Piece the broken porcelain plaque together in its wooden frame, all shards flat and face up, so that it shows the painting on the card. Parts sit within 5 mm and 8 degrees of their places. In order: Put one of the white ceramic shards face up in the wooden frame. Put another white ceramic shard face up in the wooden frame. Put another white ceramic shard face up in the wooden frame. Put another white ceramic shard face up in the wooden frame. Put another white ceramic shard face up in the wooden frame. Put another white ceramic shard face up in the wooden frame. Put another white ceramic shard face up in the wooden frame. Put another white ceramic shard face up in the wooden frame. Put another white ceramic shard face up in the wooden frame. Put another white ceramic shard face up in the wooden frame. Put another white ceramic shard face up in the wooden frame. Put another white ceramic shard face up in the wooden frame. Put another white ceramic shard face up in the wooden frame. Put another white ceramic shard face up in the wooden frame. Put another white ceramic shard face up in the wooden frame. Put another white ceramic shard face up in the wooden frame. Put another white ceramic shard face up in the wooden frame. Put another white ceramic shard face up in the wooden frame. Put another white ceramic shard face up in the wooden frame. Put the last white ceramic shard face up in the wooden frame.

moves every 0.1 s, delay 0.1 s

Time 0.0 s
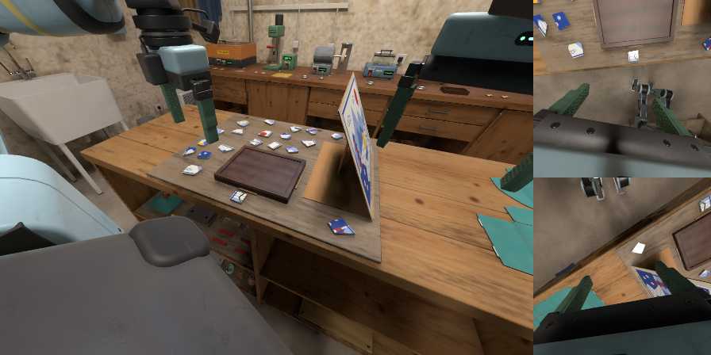C541 R550536293500600500427500569110e583515231 L465542327500600500573500432110e392508313 E543541

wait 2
L499500501
L498501501500499499500
L496502502499498499500
L495502502499497499500e494505498
L494503503499496498500e493505496
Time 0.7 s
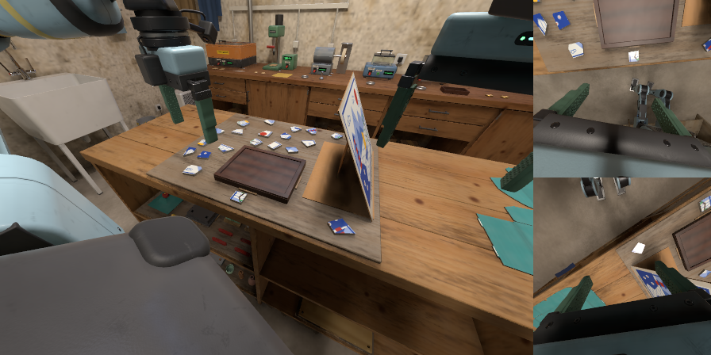C541 R550536293500600500427500569110e583515231 L464543327501600499574499433110e391509313 E543541

L493503503499496498500e491508497
L492505504499496498500e491511499
L491506504498495497500e490513498
L491507504498495497500e490514498
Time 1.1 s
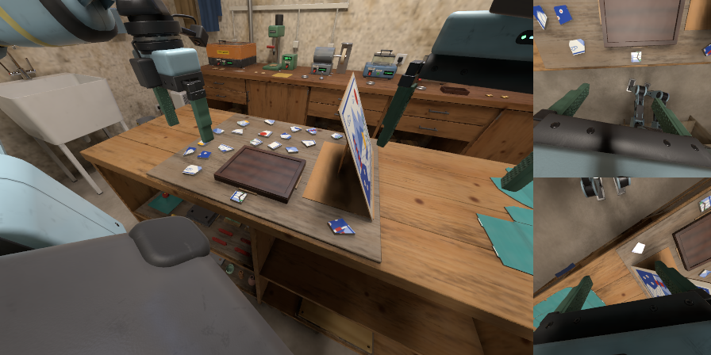C541 R550536293500600500427500569110e583515231 L461544329504600498578496437110e388513312 E543541

L492508504497495496500e490517499
L493509504497495496500e491518500
L494511503497496496500e492520501
L496512502497496497500e494521503
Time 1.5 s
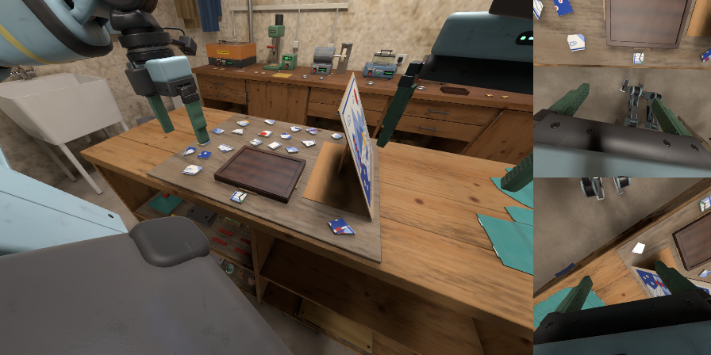C541 R550536293500600500427500569110e583515231 L458547331510599494582488444110e383520312 E543541

L498512502496497496500e497522505
L501513502496497496500e497522505
L503513501496498496500e499522506
L505514500496499497500e502522508
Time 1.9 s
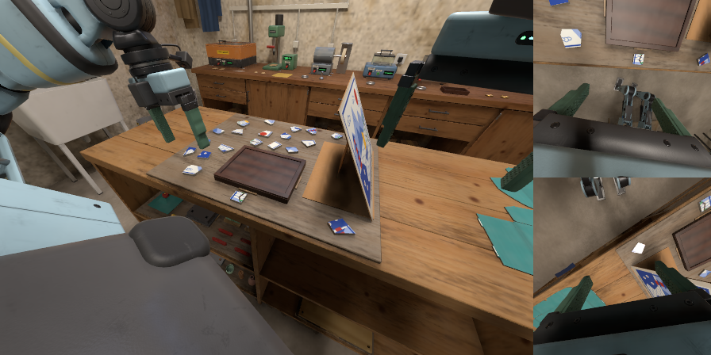C541 R550536293500600500427500569110e583515231 L457553332517598489584479450110e381532314 E543541

L508513500496500497500e505521510
L511513499497501498500e507521512
L514512498497501498500e509519513
L516510497497502499500
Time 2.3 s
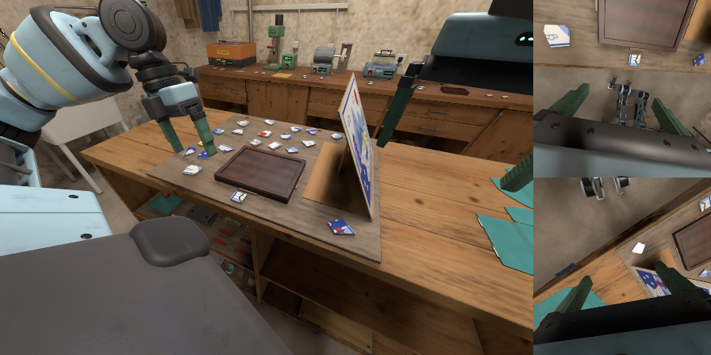C541 R550536293500600500427500569110e583515231 L460559332521596484583474451110e383539317 E543541

L517509496498503499500
Re499500500 L518508496499504500500e515510514
L519506495500504500500e517505514
L522504494501505501500e520504517
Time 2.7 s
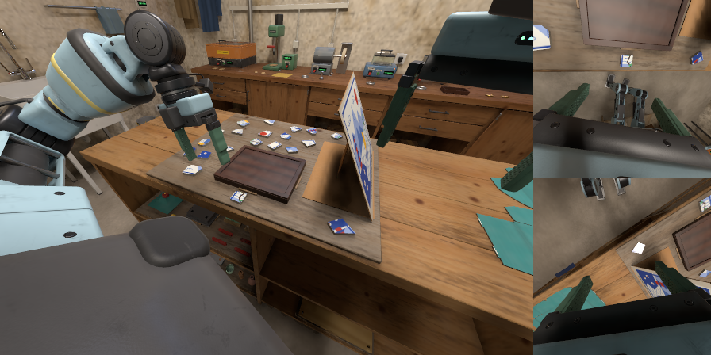C541 R550536293500600500427500569110e583515231 L466563330522596480581471449110e389545323 E543541

L521504494501505502500e521502516
L518503495502505503500e519499514
L517501494503505503500e519495513
L516500494504504503500e518492511
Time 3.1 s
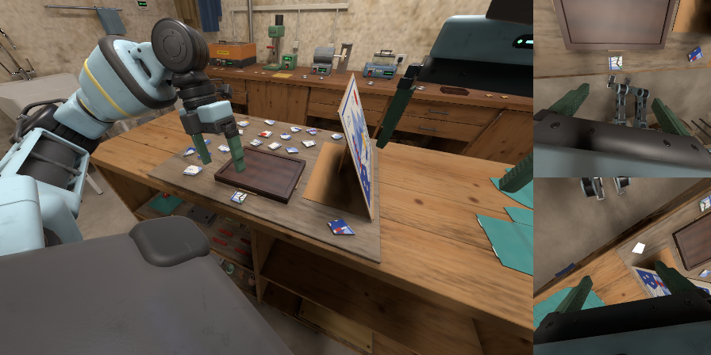C541 R550536293500600500427500569110e583515231 L475565328518596480578474443110e398547330 E543541

L515499495504504503500e517491510
Re500500499 L513499496505504504500e518490509
Re500500499 L512498497505503504500e517489507
L510497497505502504500e514487505
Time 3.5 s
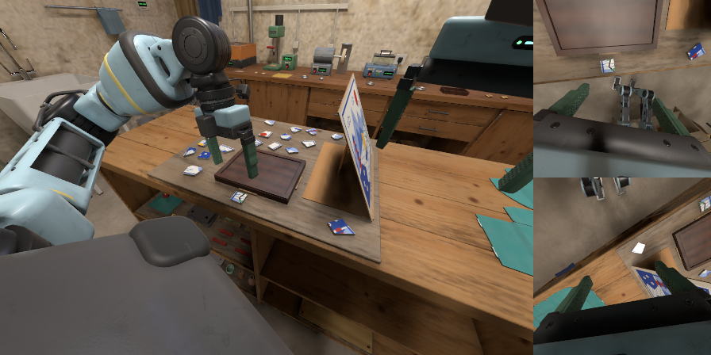C541 R550536293500600500427500569110e583515231 L481565326511598485575481437110e406543334 E543541

L508497497505502503500e514487504
L507498498505502503500e512488503
L506498499505502503500e511487502
L505498499505501503500e510489502
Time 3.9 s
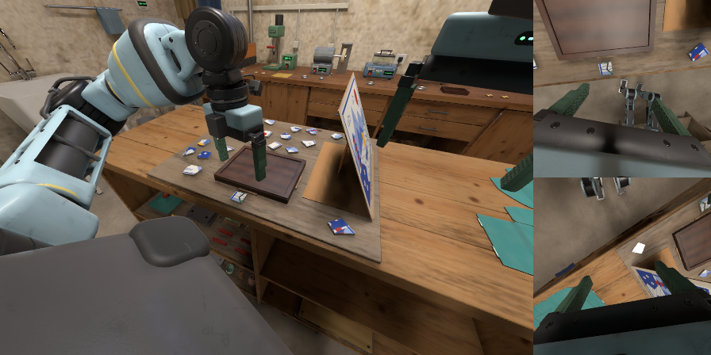C541 R550536293500600500427500569110e583514231 L485563325506600492574490433110e412537336 E543541

L504497499504501503500e508491502
L503498500503500502500e506490500
L502499500503500502500
L501498500
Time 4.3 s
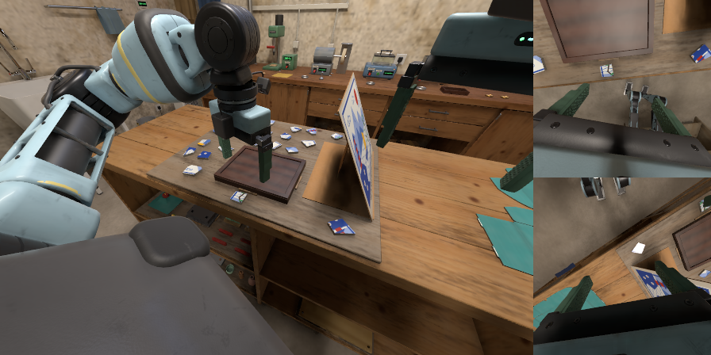C541 R550536293500600500427500569110e583514231 L487562324501600498573498432110e416532337 E543541

L501499500
hold
hold
hold
B498502500
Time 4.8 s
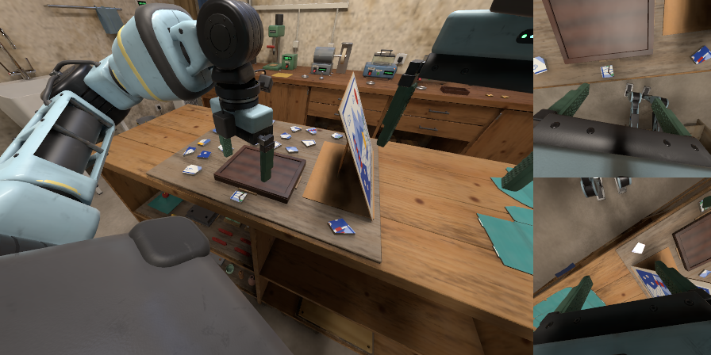C541 R550536293500600500427500569110e583514231 L487562324500600499573499432110e416531337 E543541

B494508502
L499500500501500500500 B489516503
B483523504
B479528505
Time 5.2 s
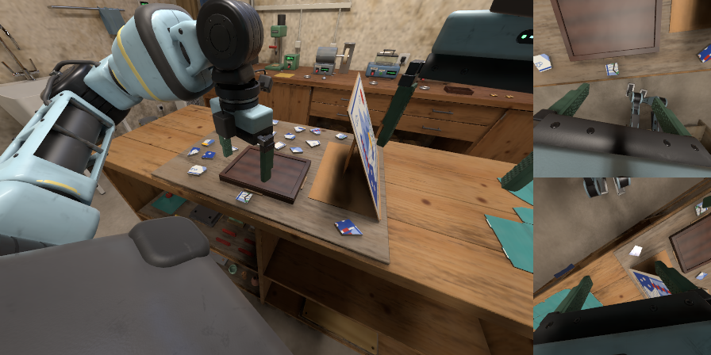C541 R550536293500600500427499569110e584514231 L487562324500600500573500432110e417531337 E543541

B476531507
B475532507
B476531506
B479528505
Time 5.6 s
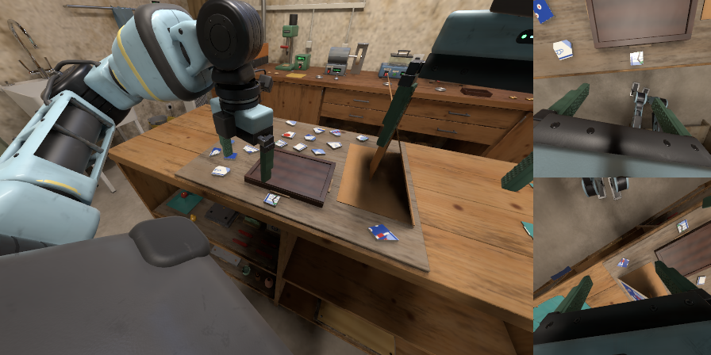C541 R550536293500600500427500569110e585514231 L487562324500600500573500432110e419531337 E543541

B484523504
B489516503
B494508502
B500504501
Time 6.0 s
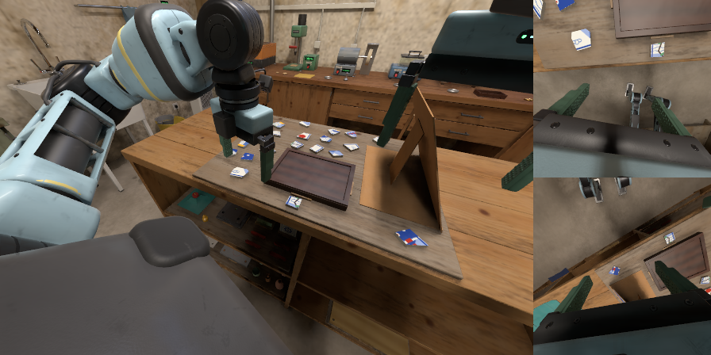C541 R550536293500600500427500569110e584514231 L488562324500600500573500432110e417531337 E543541

B506505501
B511511501
B516518501
B520524502
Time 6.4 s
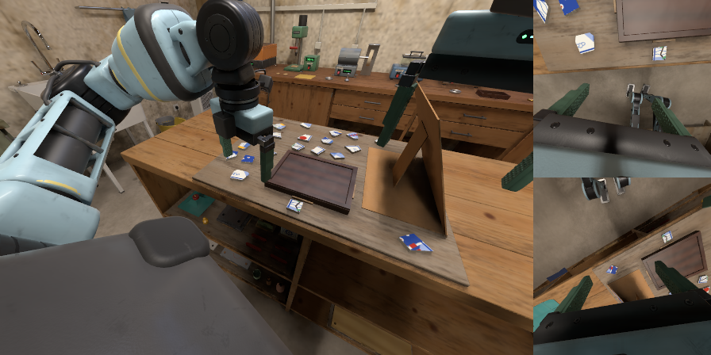C540 R550536293500600501427499569110e583514230 L487562324500600501573500432110e416531336 E543541

B524528503
B527532503
B529534503
B531536504
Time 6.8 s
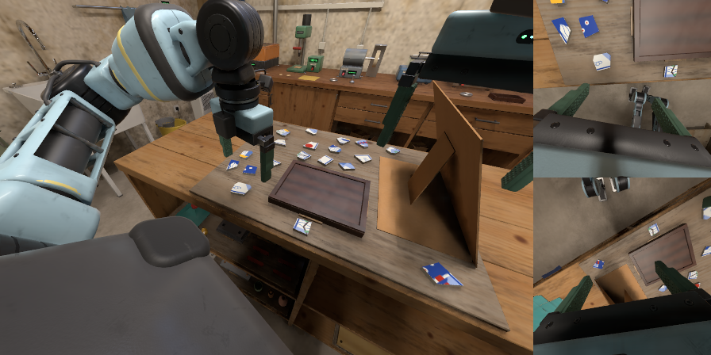C541 R550536293500600500427499569110e583514229 L487562324500600500573500432110e416531335 E543541

B531536504
B531536503
B530534503
B527531503
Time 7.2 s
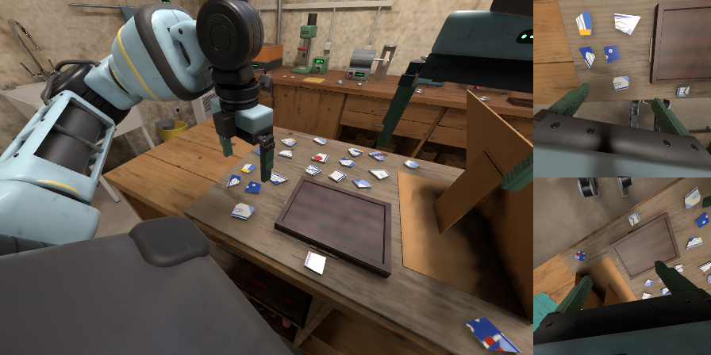C541 R550536293500600500427500569110e583514231 L487562324500600500573500432110e416531337 E543541

B524527503
B520523502
B515518502
B510512501
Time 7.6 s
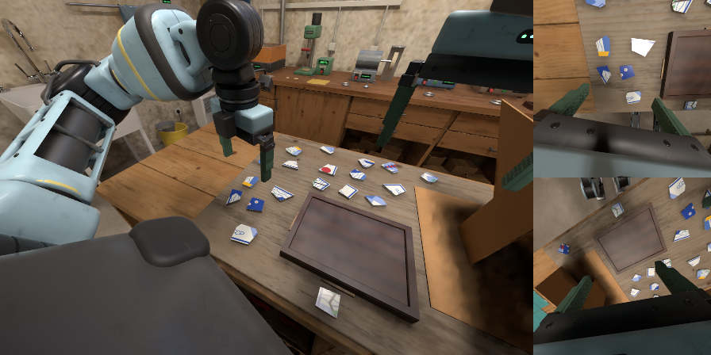C541 R550536293500600500427500569110e583514231 L487562324500600500573500432110e416531337 E543541

B506506501
hold
hold
hold
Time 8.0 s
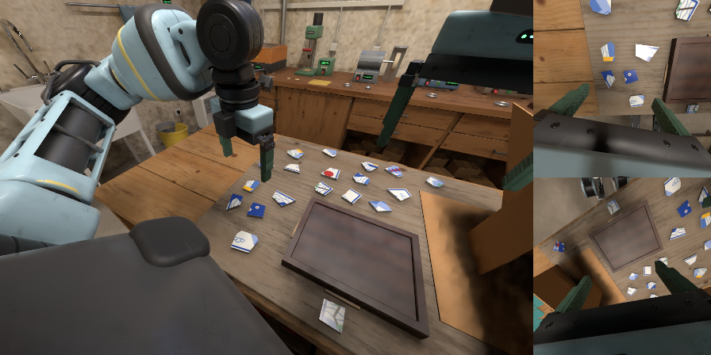C541 R550536293500600500427500569110e583514231 L487562324500600500573500432110e416531337 E543541

hold
hold
hold
hold
E497500
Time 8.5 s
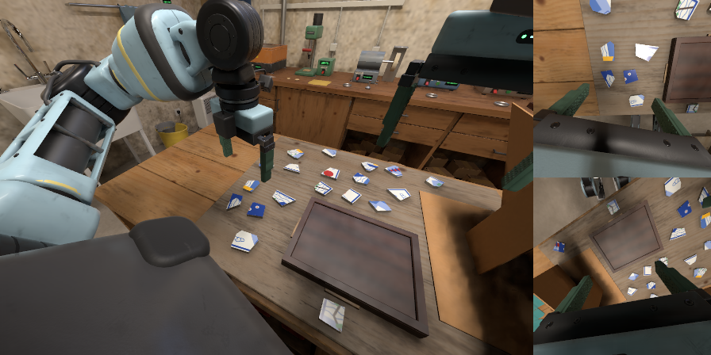C541 R550536293500600500427500569110e583514231 L487562324500600500573500432110e416531337 E543541

E479500
E448500
E416500
E396500
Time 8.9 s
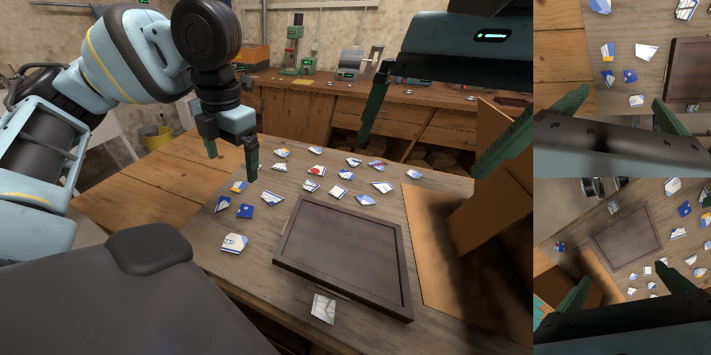C541 R542536298500600500420500559110e582514241 L476562322500600500581500441110e404531326 E536541

E395500
E415500
hold
hold
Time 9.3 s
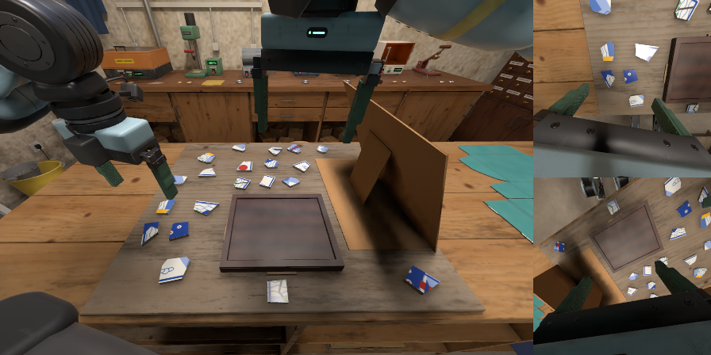C541 R508536310500600500402500520110e568514275 L438562303500600500598500481110e371531276 E511541

hold
hold
hold
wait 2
R501508491500510500500e510496497 L505500506500510500500
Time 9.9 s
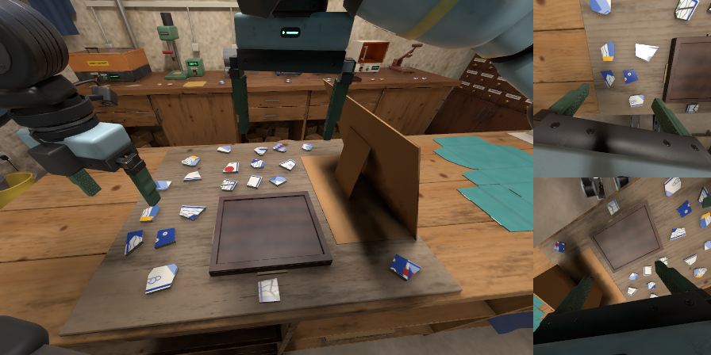C541 R505536310500600500401500517110e567514277 L436562302500600500599500483110e370531273 E510541

R503518481500521500500e521491493 L511500514500522500500
R506526472500530500500e527495493 L517500520500533500500
R507531465500537500500e526501495 L520499524500540500500
R506535461500541500500e526504495 L522499527500544500500
